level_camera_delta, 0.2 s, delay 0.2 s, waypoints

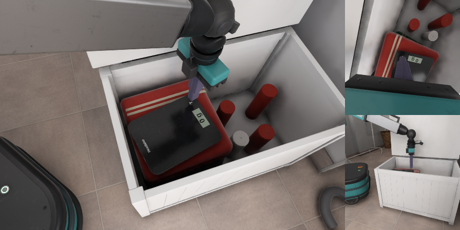R 91 562 351, 0 100 1, 57 0 -82, 0. Camera 897, 5 89 45, 100 -6 0

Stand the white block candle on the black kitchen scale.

R511497496499499500540
